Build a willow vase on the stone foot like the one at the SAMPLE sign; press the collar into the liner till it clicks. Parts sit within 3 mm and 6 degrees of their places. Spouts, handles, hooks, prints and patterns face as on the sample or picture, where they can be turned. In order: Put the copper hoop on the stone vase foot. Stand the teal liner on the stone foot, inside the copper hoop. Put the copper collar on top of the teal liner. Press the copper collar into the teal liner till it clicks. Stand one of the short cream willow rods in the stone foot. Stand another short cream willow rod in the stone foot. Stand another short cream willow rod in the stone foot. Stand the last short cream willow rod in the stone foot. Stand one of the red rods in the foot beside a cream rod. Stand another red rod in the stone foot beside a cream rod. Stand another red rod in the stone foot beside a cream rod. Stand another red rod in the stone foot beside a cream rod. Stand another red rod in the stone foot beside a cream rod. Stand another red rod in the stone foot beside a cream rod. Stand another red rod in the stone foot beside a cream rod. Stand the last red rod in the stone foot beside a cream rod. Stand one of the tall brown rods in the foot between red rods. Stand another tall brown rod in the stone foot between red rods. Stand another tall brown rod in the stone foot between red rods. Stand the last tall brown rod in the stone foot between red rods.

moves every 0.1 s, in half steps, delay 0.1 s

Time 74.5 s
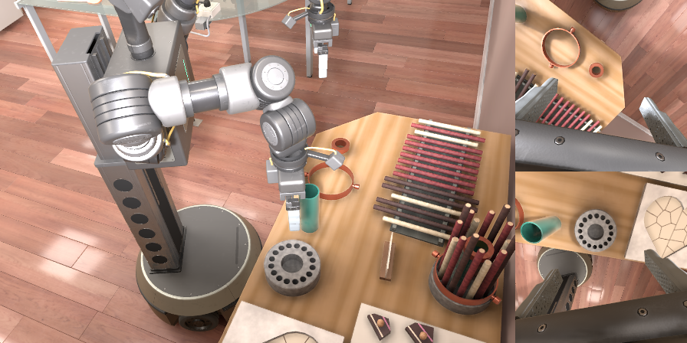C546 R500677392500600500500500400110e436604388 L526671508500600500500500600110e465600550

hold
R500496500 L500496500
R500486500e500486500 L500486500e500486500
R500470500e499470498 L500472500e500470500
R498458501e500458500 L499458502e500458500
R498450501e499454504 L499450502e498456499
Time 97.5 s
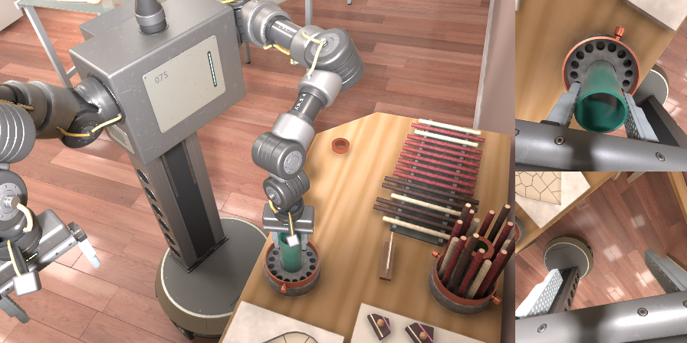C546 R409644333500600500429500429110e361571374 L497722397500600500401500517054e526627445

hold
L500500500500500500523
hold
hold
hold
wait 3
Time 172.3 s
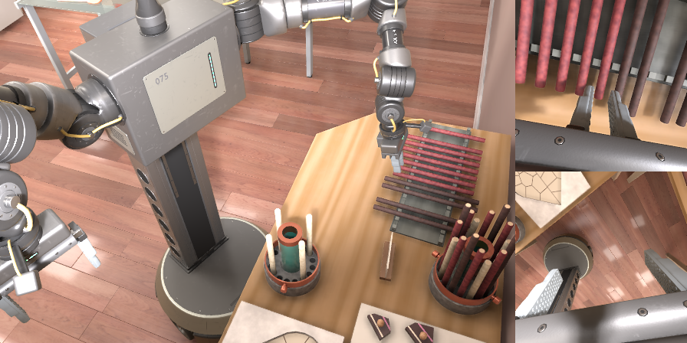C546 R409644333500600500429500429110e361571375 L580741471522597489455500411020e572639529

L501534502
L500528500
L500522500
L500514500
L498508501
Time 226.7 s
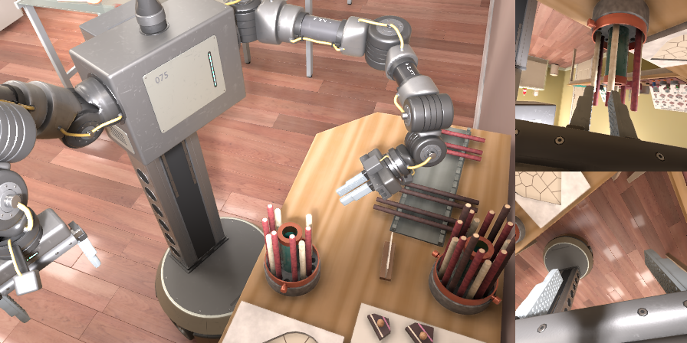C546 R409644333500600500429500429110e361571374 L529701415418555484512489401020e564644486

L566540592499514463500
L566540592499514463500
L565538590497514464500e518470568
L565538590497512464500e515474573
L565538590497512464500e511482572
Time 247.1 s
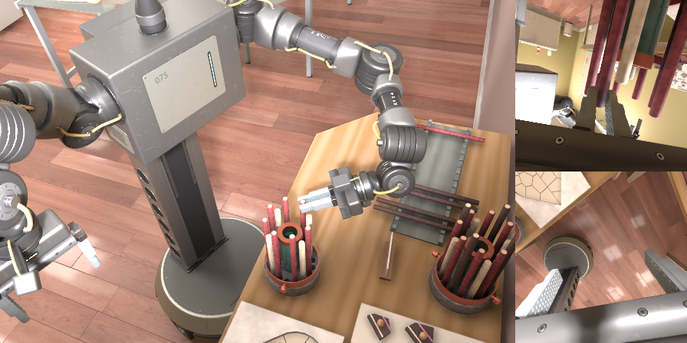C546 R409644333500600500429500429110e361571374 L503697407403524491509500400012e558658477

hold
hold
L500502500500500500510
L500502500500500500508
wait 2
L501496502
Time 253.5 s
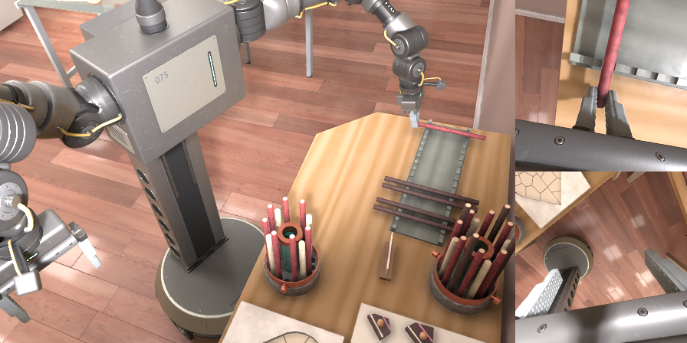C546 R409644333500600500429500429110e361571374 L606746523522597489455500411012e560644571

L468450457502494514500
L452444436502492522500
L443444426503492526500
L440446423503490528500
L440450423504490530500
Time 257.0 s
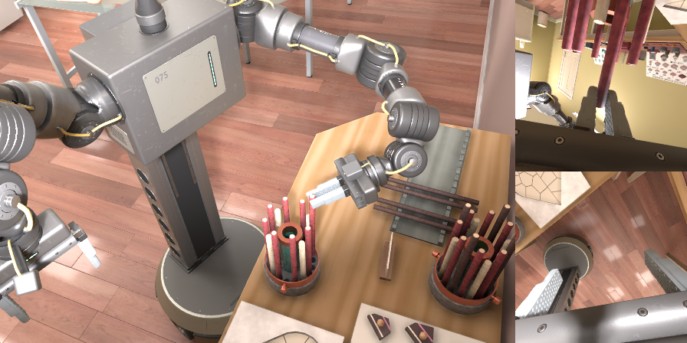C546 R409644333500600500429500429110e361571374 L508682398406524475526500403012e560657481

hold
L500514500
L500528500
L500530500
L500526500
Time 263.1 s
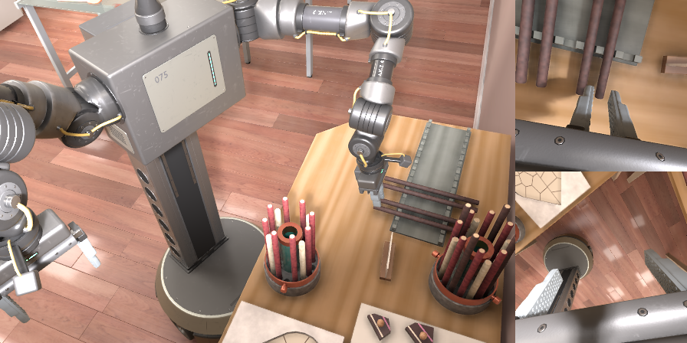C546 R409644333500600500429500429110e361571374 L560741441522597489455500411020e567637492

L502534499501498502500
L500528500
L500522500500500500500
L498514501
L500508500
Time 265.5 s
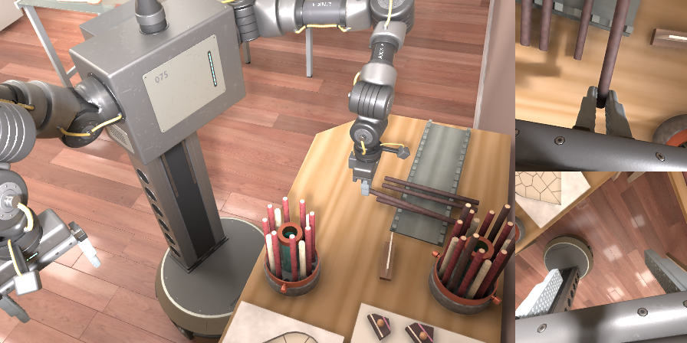C546 R409644333500600500429500429110e361570374 L548727441501600495459496409012e566628494

L429424496510492537500
L428424494510494537500
L428422492510494537500
L425422491512494536500
L425424489512494536500e494484493
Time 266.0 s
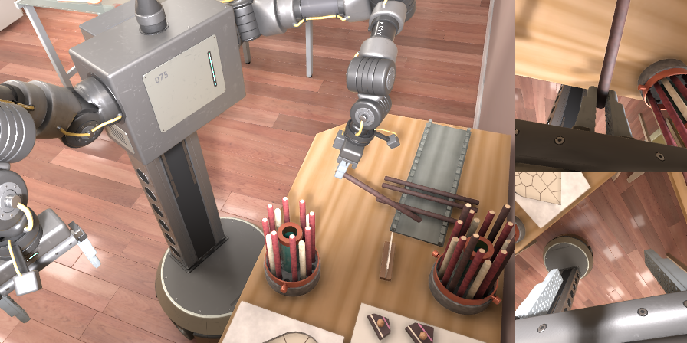C546 R409644333500600500429500429110e361571374 L529707440469595503467493406012e565621495

L424428485510492537500e497492495
L423430483510492537500
L423436483510494537500
L425442481510494537500
L424448477510492537500
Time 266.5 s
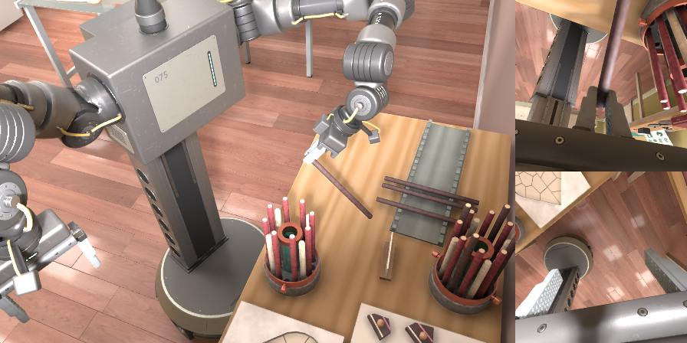C546 R409644333500600500429500429110e361571374 L509688436440579509476493403012e564620492

L423452475510492537500
L424458472509494535500
L427464465509494535500
L427470457510492537500
L431474448510492537500
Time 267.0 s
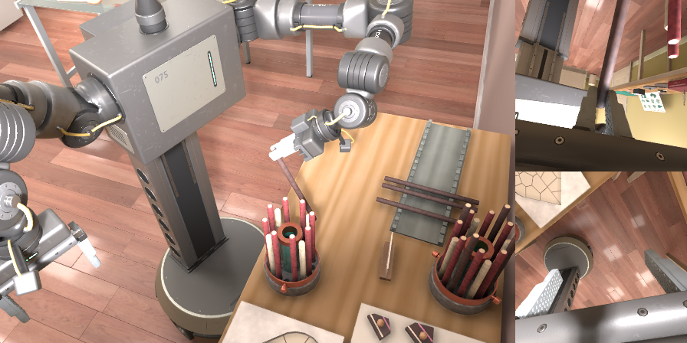C546 R409644333500600500429500429110e361571374 L488675429417555511484495401012e564632486

L440478431509492535500
L453484415508494531500
L478494415506494523500
L501504425504496515500
L526510448500496508500
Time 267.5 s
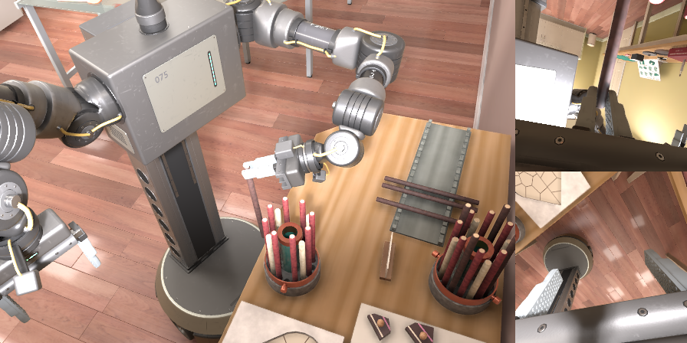C546 R409644333500600500429500429110e361571374 L475670410404528510490500401012e556647471

L537514469
L535512485
L525508491500500500500
L512506497
L502502499
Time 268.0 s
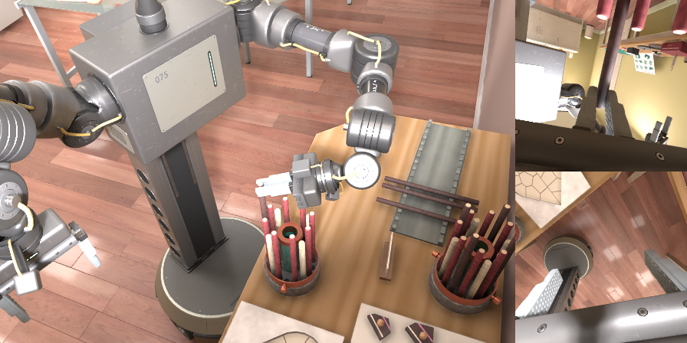C546 R409644333500600500429500429110e361571374 L482673402403524508492500400012e552645466

hold
hold
L501512502
L499524502502500499500
L498528501
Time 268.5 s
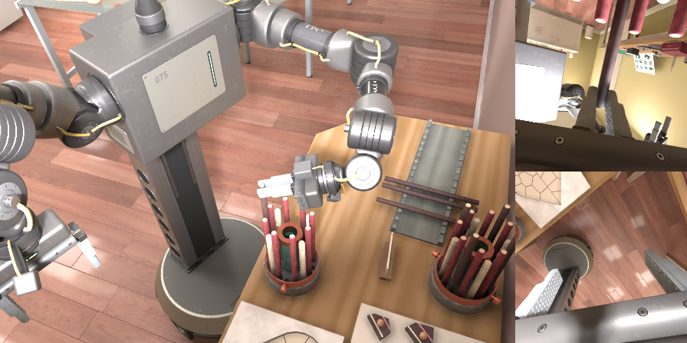C546 R409644333500600500429500429110e361571374 L482674401403524508491500400012e552645466

L500526500
L500522500
L501516502
L501514502
L500516500
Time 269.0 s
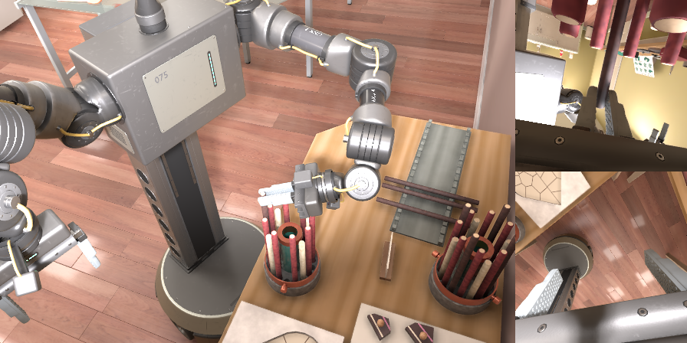C546 R409644333500600500429500429110e361571374 L482681402403524509491501400012e551647465

L500520500
L500522500
L500524500
L501522502
L501514502
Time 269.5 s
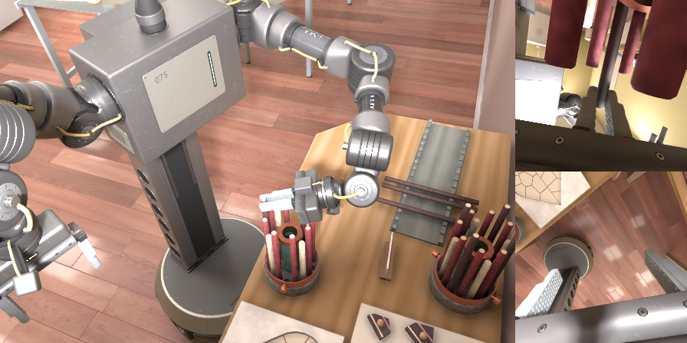C546 R409644333500600500429500429110e361571374 L482686401403524508492501400012e550650465

L500508500
L498506501
hold
hold
hold
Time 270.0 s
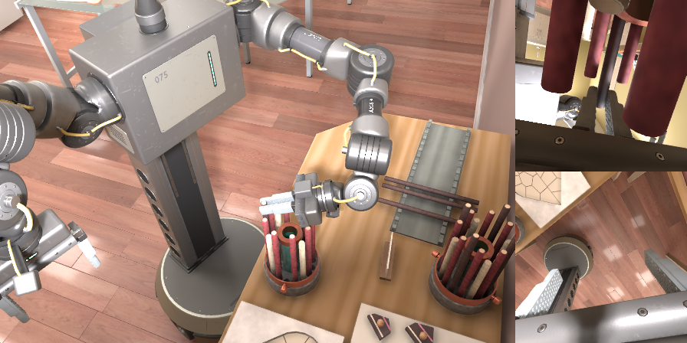C546 R409644333500600500429500429110e361571374 L482688402403524508491500400012e550651464

L500502500500500500510
L500502500500500500508
hold
hold
L502496501
L510484499
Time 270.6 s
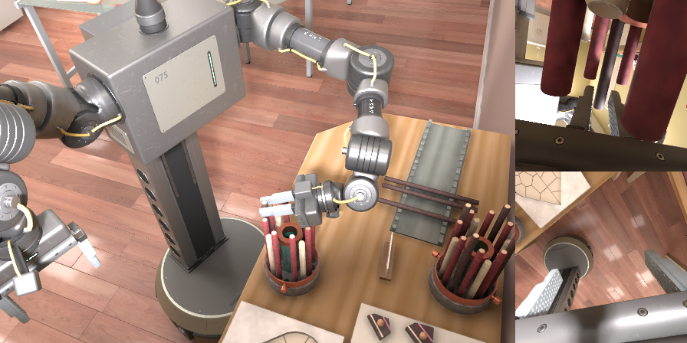C546 R409644333500600500429500429110e361571374 L482689401403524508491500400020e550651464

L516472500
L519470501
L519476503499500498500
L525484510498502492500
L534492518496504486500
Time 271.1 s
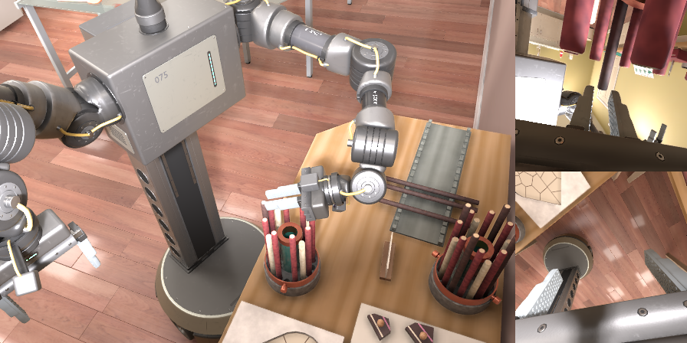C546 R409644333500600500429500429110e361571374 L486683402403525508492500400020e551646465

L549498530494506477500
L561508542492506471500
L568516546489506468500
L566526545489508466500
L563532543490508463500
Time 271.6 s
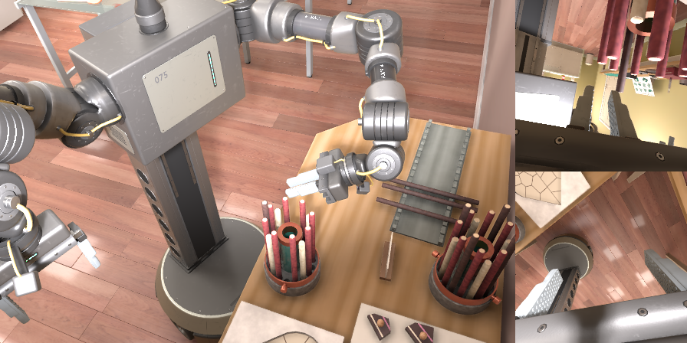C546 R409644333500600500429500429110e361571374 L500684410411545510487496401020e555631471

L561538542490508463500e505442526
L560544540490508463500e505450526
L560548540491506465500e502460522
L560552538491506465500
L560556538490508463500
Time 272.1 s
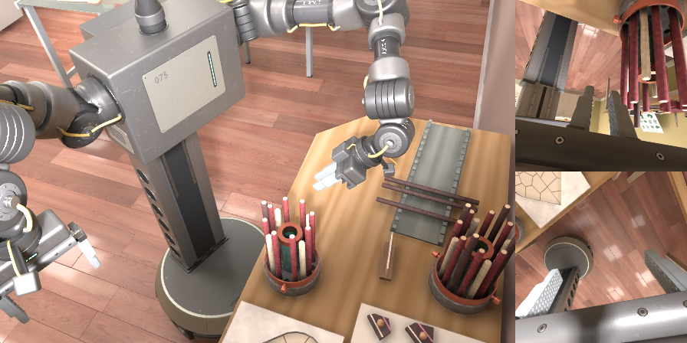C546 R409644333500600500429500429110e361571374 L514693420429570510479493402020e557618478

L557556537491508465500
L557556535491506465500
L559556534490506463500e512504522
L559558534490506463500e517514525
L558558532491508465500e519524524
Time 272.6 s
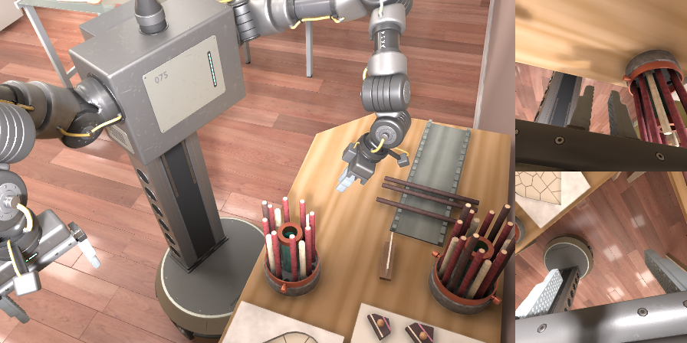C546 R409644333500600500429500429110e361571374 L532710431459591506470492405020e559615484

L558556532491508465500e519528526
L558556530491506465500e523536531
L560554530488506464500e520534530
L558552530490508463500e517532526
L558550532491508465500e518542530
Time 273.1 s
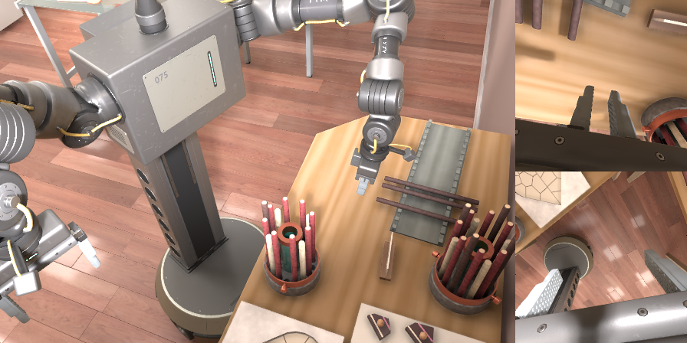C546 R409644333500600500429500429110e361570374 L548725439490599498462495408020e565623492

L555544529491506467500e516542529
L550540524490504470500e514544529
L539536521493504475500e510540522
L527530516495504483500
L514524507
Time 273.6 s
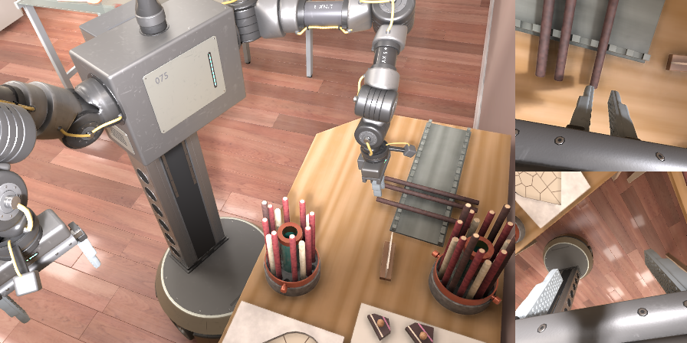C546 R409644333500600500429500429110e361571375 L561737446518598490456499410020e569634499

L504520501
L500512500
hold
hold
hold
L500514500
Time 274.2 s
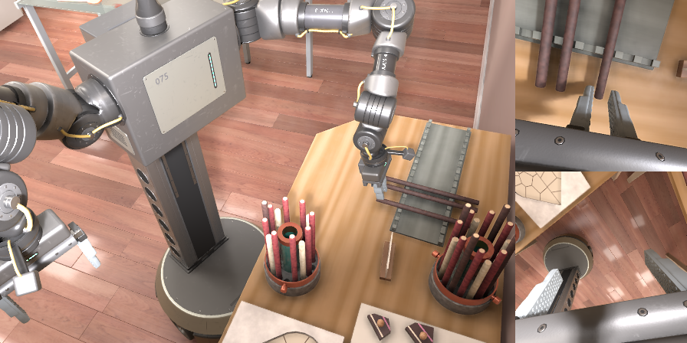C546 R409644333500600500429500429110e361571375 L563741447521597489455500411020e569637499

L500528500
L500534500
L502530499
L500522500
L500514500
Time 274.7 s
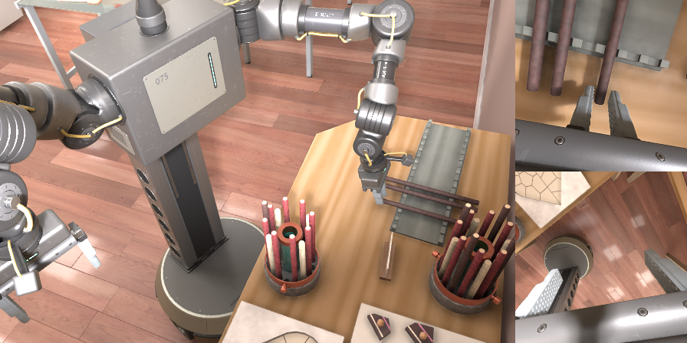C546 R409644333500600500429500429110e361571375 L563748447521597490455500411020e569642499

L498508501
hold
hold
L500500500500500500479
hold
hold
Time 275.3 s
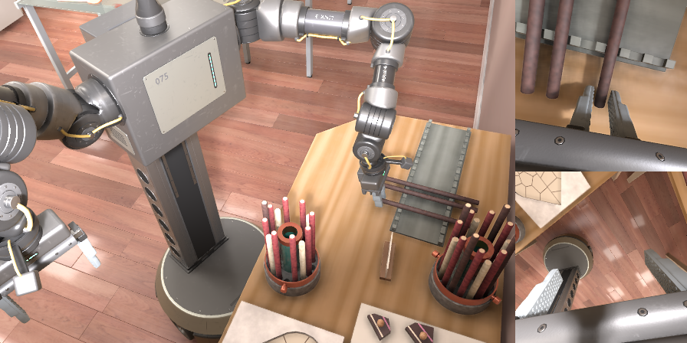C546 R409644333500600500429500429110e361571375 L563750447521597489455500411020e569644498

hold
hold
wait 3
L500480500
L500460500
L492448492499498504500
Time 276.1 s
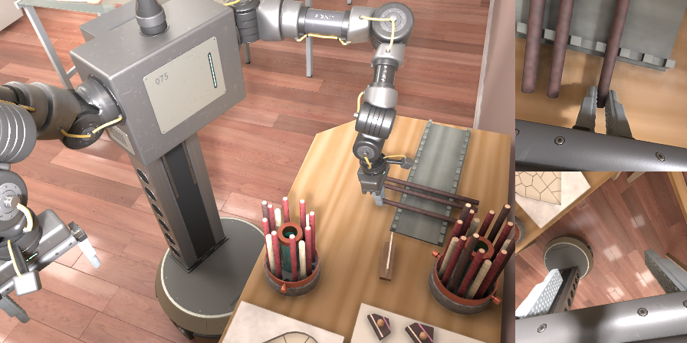C546 R409644333500600500429500429110e361571375 L563748447521597489455500411012e569643498

L481444482501494512500
L467432467504492522500e495454487
L455420454504490530500e491448480
L447416448503488534500e488452476
L443416447503486536500
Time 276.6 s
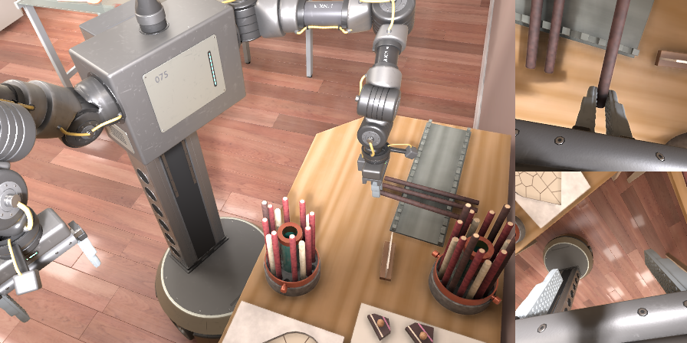C546 R409644333500600500429500429110e361570374 L557731441507599491460495408012e568632497

L445416446503486536500
L444418444503488536500
L443416441504488538500
L443418441503488536500
L442422437503488536500
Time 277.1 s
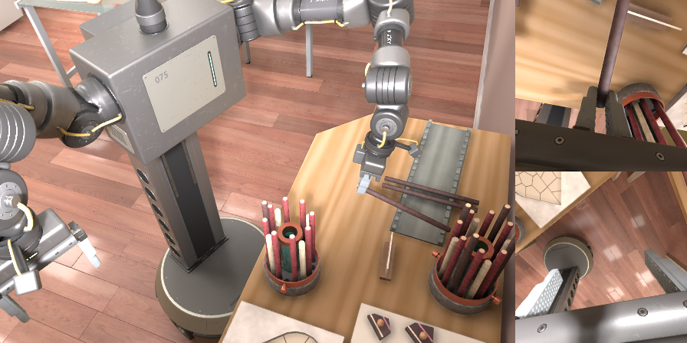C546 R409644333500600500429500429110e361571374 L541709426475597494475487404012e564623489

L443424434503488536500
L445430432503486536500
L445436432503486536500
L444444428503488536500
L443450424503488536500
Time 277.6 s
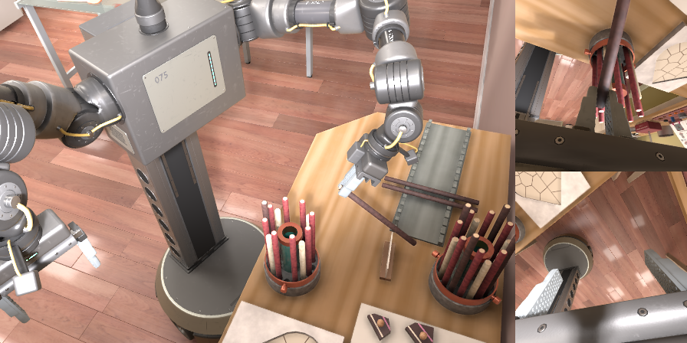C546 R409644333500600500429500429110e361571374 L526689408445583492492485401012e557621477

L442458422503486536500
L442460422503486536500
L441466426503486536500
L440468431501486537500
L440472437501486537500
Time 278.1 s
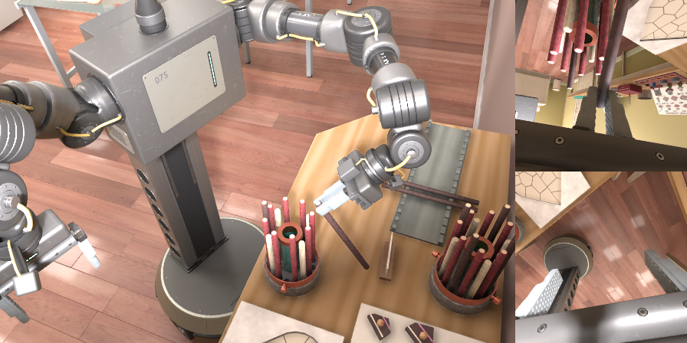C546 R409644332500600500429500429110e361571374 L510677388422561487508489401012e546627461

L438474446503486536500
L436478461503488534500
L438482475502488532500
L451490496501490527500
L469496516501492520500
